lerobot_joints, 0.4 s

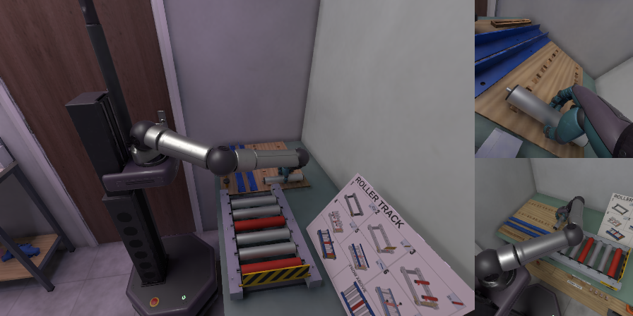R joints 36 93 74 55 -42 67 -86, 650 24 37, 0 5 -100, 1 100 5, 35, tips 15 21 125, 24 71 126, 6 71 126, -10 40 66, -22 39 59. Torso joints 734. Base. Camera 325 -833 745, 9 83 -55, 99 -13 -3
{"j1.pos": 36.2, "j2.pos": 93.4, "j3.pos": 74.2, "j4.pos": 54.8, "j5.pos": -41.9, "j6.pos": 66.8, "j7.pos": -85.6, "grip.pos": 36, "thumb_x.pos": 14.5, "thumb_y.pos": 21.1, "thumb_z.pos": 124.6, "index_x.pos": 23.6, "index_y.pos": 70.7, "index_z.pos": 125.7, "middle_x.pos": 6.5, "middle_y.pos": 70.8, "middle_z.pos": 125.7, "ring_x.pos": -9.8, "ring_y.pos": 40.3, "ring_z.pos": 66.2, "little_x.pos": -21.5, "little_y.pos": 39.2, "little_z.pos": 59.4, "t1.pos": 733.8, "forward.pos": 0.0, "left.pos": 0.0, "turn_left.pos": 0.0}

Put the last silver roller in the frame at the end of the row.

{"j1.pos": 36.4, "j2.pos": 92.9, "j3.pos": 75.0, "j4.pos": 55.2, "j5.pos": -42.5, "j6.pos": 67.3, "j7.pos": -84.8, "grip.pos": 17, "thumb_x.pos": 19.7, "thumb_y.pos": 65.5, "thumb_z.pos": 105.3, "index_x.pos": 21.2, "index_y.pos": 48.2, "index_z.pos": 118.2, "middle_x.pos": 5.2, "middle_y.pos": 49.3, "middle_z.pos": 116.0, "ring_x.pos": -9.8, "ring_y.pos": 40.3, "ring_z.pos": 61.7, "little_x.pos": -20.4, "little_y.pos": 39.2, "little_z.pos": 55.9, "t1.pos": 734.4, "forward.pos": -0.1, "left.pos": 0.1, "turn_left.pos": 0.0}
